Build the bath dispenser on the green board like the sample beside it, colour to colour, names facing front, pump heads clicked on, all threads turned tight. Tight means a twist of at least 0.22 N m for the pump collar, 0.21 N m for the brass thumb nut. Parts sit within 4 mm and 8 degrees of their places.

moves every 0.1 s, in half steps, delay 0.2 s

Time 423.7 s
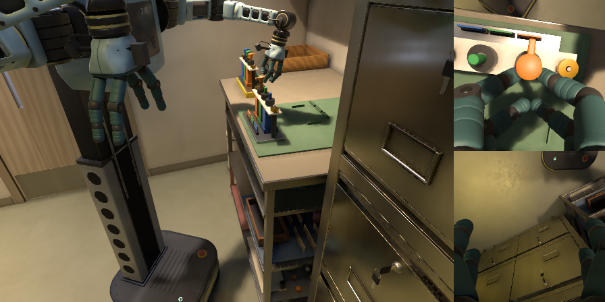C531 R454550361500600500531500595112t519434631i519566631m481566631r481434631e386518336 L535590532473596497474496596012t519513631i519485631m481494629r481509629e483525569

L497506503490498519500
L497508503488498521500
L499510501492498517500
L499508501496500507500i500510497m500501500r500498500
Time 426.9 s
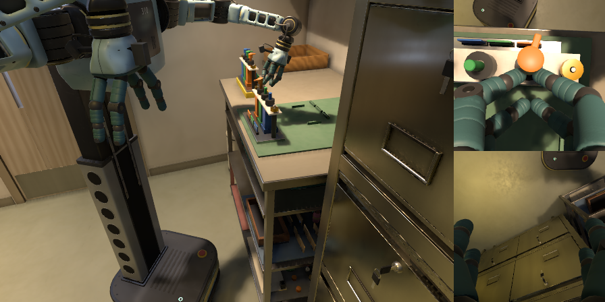C531 R455550361500600500531500595112t519434631i519566631m481566631r481434631e386518336 L535593531462592494482499598005t518511630i519489630m481493629r481509629e487528566

hold
Lt500495498
L497498500
hold
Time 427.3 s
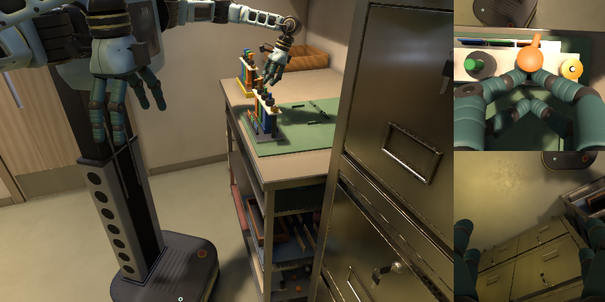C531 R455550361500600500531500595112t519434631i519566631m481566631r481434631e386518336 L535593531462592494482499598004t518509629i519489630m481495628r481507628e487528566

hold
hold
hold
L497498500
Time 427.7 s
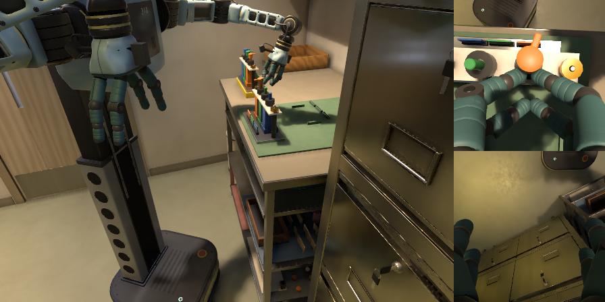C531 R455550361500600500531500595112t519434631i519566631m481566631r481434631e386518336 L535593531462592494482499598003t518509629i519489630m481495628r481507628e487528566

Lm500504498r500496498
Li500509496m500505498
L497500500m500504498r500497498
L496502499t500497499i500506498m500502499r500498499
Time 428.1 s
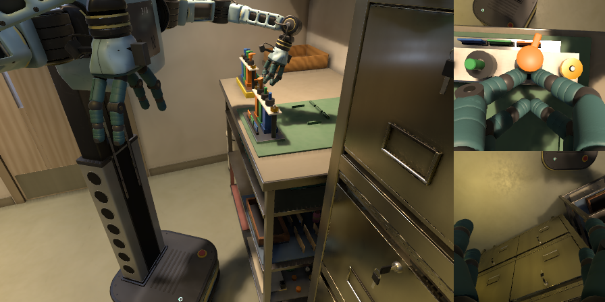C531 R455550361500600500531500595112t519434631i519566631m481566631r481434631e386518336 L535593531462592494482499598003t518509629i519490630m481495628r481507628e487528566

L493506499t500499500i500501500m500499500r500501500
L490508499t500502500i500498500m500497500r500502500
Lt500504500i500496500m500495500r500504500
Lt500509500i500491500m500490501r500509501
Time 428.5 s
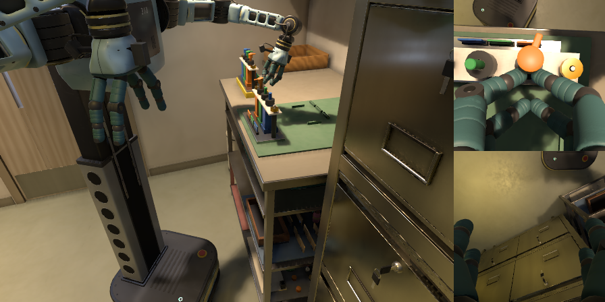C531 R455550361500600500531500595112t519434631i519566631m481566631r481434631e386518336 L535593531462592494482499598004t518510630i519490630m481494628r481508628e487528566

Lt500517501i500483501m500483502r500515502
Lt500519501i500481501m500485502r500514502
Lt500511501i500489501m500488502r500511502
Lt500502500i500497500
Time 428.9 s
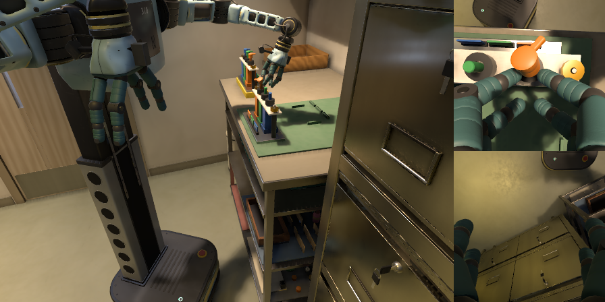C531 R455550361500600500531500595112t519434631i519566631m481566631r481434631e386518336 L534594531462592494482499598027t518522630i519479630m481482629r481518629e487528566

Lt500498501
Li500502500r500502500
hold
Lm500499500r500501500
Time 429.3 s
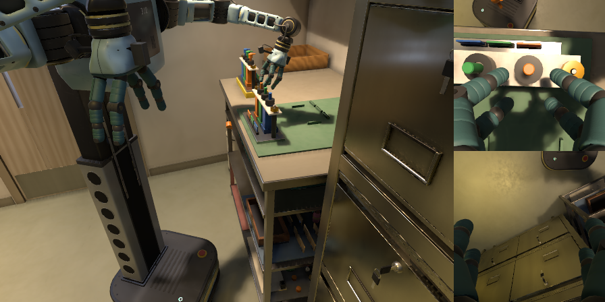C531 R455550361500600500531500595112t519434631i519566631m481566631r481434631e386518336 L534594531462592494482499598040t518528631i519472631m481474631r481526631e487528566

hold
hold
hold
hold
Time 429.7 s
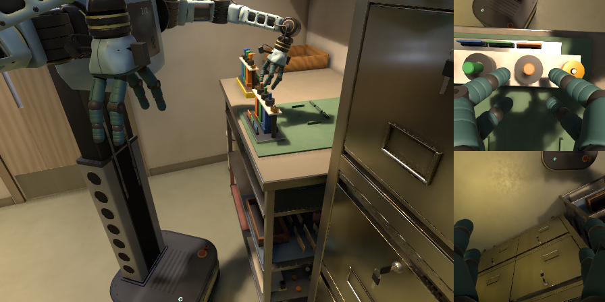C531 R454550361500600500531500595112t519434631i519566631m481566631r481434631e386518336 L534594531462592494482499598038t518527631i519473631m481473631r481527631e487528566

hold
hold
L497490500
L494480500
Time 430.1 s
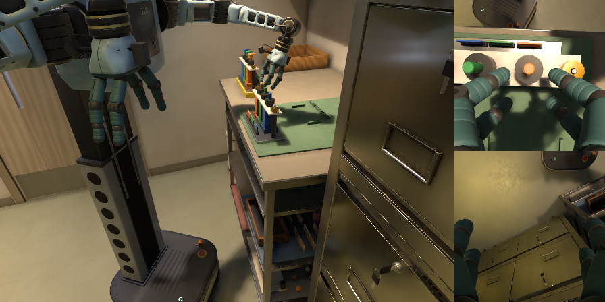C531 R455550361500600500531500595112t519434631i519566631m481566631r481434631e386518336 L534594531462592494482499598038t518527631i519473631m481473631r481527631e487528566

L487464499499502499500
L476454496499504499500
L449450492497510494500
L421454487494514492500
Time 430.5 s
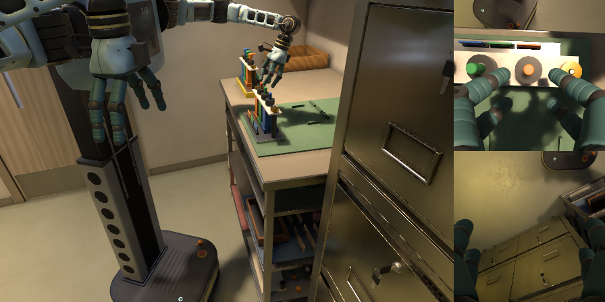C531 R455550361500600500531500595112t519434631i519566631m481566631r481434631e386518336 L534592531462592494482499598038t518527631i519473631m481473631r481527631e486527567

L392470482490524490500
L377490475487534490500
L375518465486552492500
L383544457483568495500
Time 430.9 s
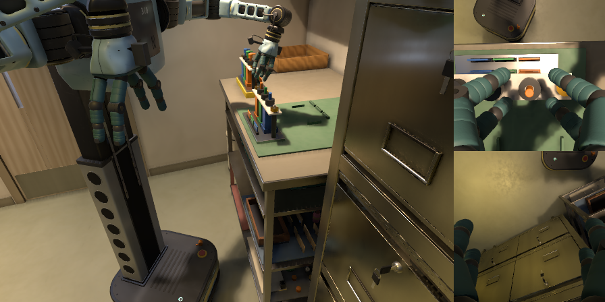C531 R455550361500600500531500595112t519434631i519566631m481566631r481434631e386518336 L523584529466594495490502599038t518527631i519473631m481473631r481527631e477524573

L393568449480586498500
L400584445479596499500
L404592444477602500500
L409594445477604500500
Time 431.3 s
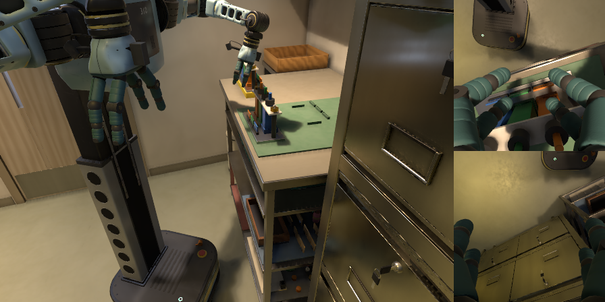C531 R454550361500600500531500595112t519434631i519566631m481566631r481434631e386518336 L504590523469595498524510596038t518527631i519473631m481473631r481527631e469522577

L416592452479604502500
L426590459479606502500
L439588468479608505500
L449586473479608505500e545546465
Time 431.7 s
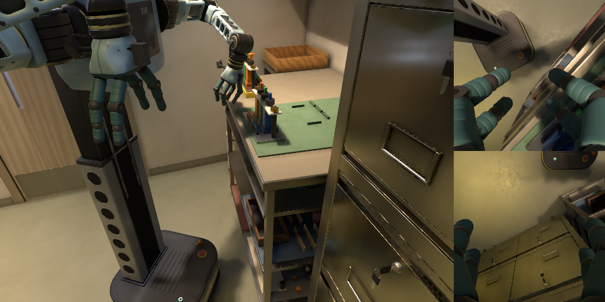C531 R455550361500600500531500595112t519434631i519566631m481566631r481434631e386518336 L490605514470595505574520565038t518527631i519473631m481473631r481527631e473526575

L456586477480610506500e546546461
L457584478480610506500e543550455
L457584481483610509500e540554453
L457584481485610510500e540556447
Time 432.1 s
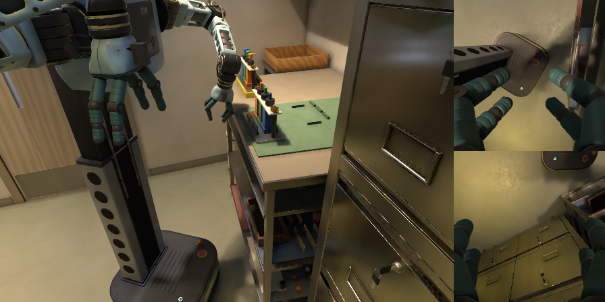C531 R454550361500600500531500595112t519434631i519566631m481566631r481434631e386518336 L480620509472595512596527507038t518527631i519473631m481473631r481527631e481534569

L457586481485610513500
L457586481486610514500
L457590481486608517500
L456594485489608520500
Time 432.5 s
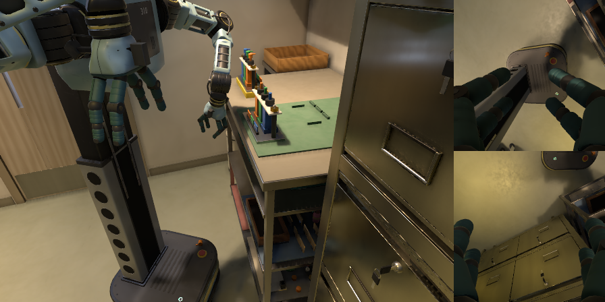C531 R454550361500600500531500595112t519434631i519566631m481566631r481434631e386519336 L473636505477595521574531440038t518527631i519473631m481473631r481527631e489546558

L455600489489608523500
L452604492488610524500e514560416
L452606495489608526500
L450608497488608527500
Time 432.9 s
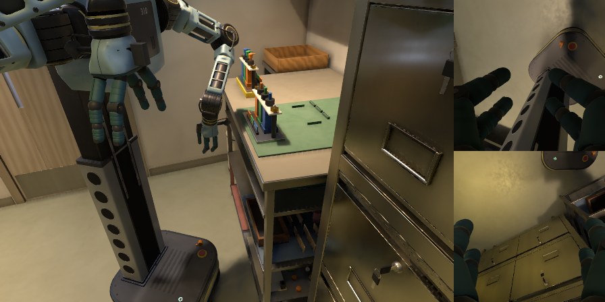C531 R454550361500600500531500595112t519434631i519566631m481566631r481434631e386519336 L467650503480594527529532410038t518527631i519473631m481473631r481527631e492554549

L450608497491608530500
L450610497492608531500e467570416
L450608497493608533500e453570419
L452608495493606533500e435572429
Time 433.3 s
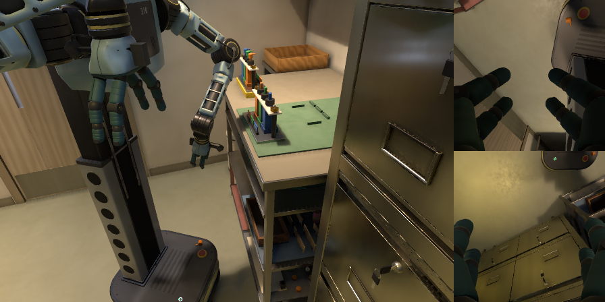C531 R454550361500600500531500595112t519434631i519566631m481566631r481434631e386518336 L459668502484593533466526410038t518527631i519473631m481473631r481527631e492565534

L453602497495600534500e427566432
L459594496495590531500e418560443
L467574499498572525500e430546454
L477552500497552517500
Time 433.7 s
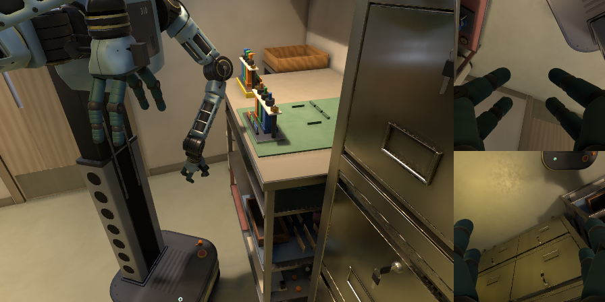C531 R454550361500600500531500595112t519434631i519566631m481566631r481434631e386518336 L451687502488591539417512446038t518527631i519473631m481473631r481527631e483577520

L486528500499528510500
hold
L499504501499504501500
hold
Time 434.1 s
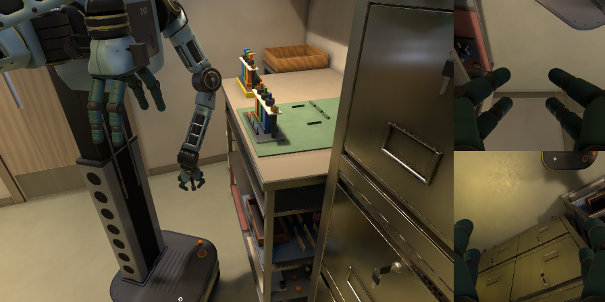C531 R454550361500600500531500595112t519434631i519566631m481566631r481434631e386518336 L447697501491590542403500478038t518527631i519473631m481473631r481527631e473583514

hold
hold
hold
hold
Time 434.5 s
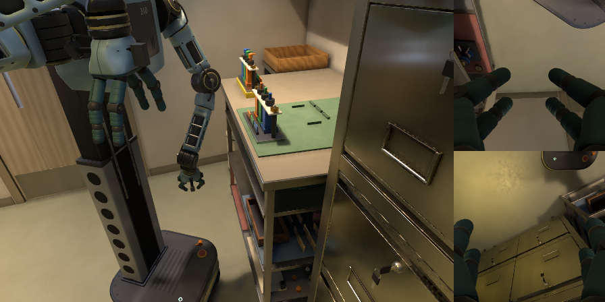C531 R454550361500600500531500595112t519434631i519566631m481566631r481434631e386518336 L446697501491590542402500479038t518527631i519473631m481473631r481527631e473583513

L500500503
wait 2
R497500503 L499502501
R497506503e500508500 L499508501e499508499
R497516503e500516500 L499518501e500518500
R499526504e500528500 L499528501e500528500
R499538504e500540500 L500538503e501540501
R499546504e500548500 L500548503e500548500
